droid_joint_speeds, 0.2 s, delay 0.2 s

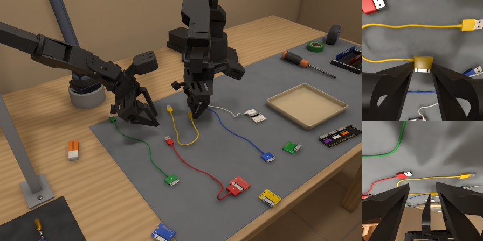R joints 72 24 101 -36 20 48, 264 39 53, 37 53 -76, -81 58 0, 39. L joints 53 18 103 1 59 107, 301 145 33, -1 0 -100, -81 59 1, 25. Camera 740 -326 498, -58 55 -61, 69 72 -1

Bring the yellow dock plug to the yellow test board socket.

[0.00, 0.00, 0.00, 0.00, 0.00, 0.00, 0.41, 0.00, 0.05, 0.03, 0.00, -0.07, 0.01, 0.70]
